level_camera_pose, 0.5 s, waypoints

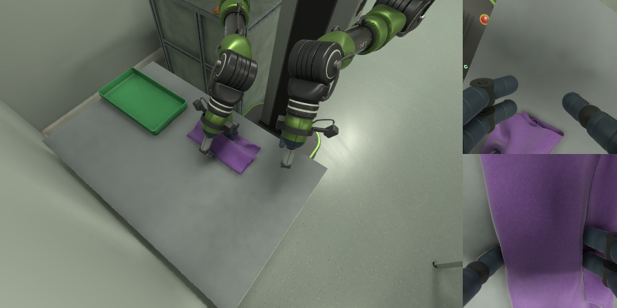R -33 603 372, 1 100 1, 64 -1 77, 65, tips 0 -39 145, 12 44 146, -12 43 146. L 138 532 303, 0 100 0, -24 0 -97, 38, tips 0 28 146, 12 -27 147, -12 -27 146. Base. Camera 619, 0 87 49, 100 0 0
R492651343501600501564499577065t500500500i500500500m500500500 L535633326500600500476500403038t500500500i500500500m500500500 B500500500

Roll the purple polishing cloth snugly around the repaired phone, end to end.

R495651347500600500564500577050t500509499i500488499m500489499 L534633325500600500476500403039
